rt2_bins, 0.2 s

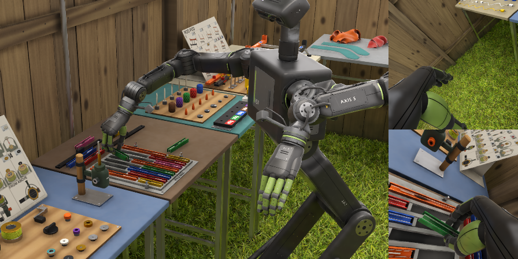R 557 -260 870, 3 -7 -100, 87 49 0, 14, tips 15 31 124, 24 59 125, 6 60 125, -10 42 56, -22 41 51. L 290 529 1058, 0 0 -100, -76 -65 0, 96, tips 15 12 123, 21 -106 124, 4 -106 125, -13 -107 122, -28 -104 102. Base. Camera 834 1650 1753, -27 -88 -39, -96 28 1

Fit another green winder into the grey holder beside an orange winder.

0 139 147 128 125 126 156 254 128 128 128 128 128 128 128 128 128 128 128 128 128 128 128 128 128 128 128 128 128 0 128 128 128 128 128 128 128 128 128 128 128 128 128 128 128 128 128 128
